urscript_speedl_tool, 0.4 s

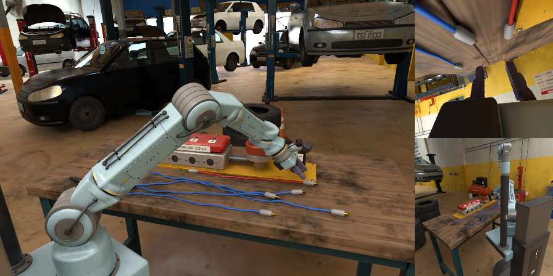R 298 455 873, 66 74 -12, 37 -18 91, 36. Base. Camera 529, -2 33 94, 100 5 0

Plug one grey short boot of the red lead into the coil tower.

speedl(in_tool([0.022, 0.051, 0.052, -0.11, -0.06, -0.22]), a=5)
rq_move(129)
set_base([0.000, 0.000, 0.000])
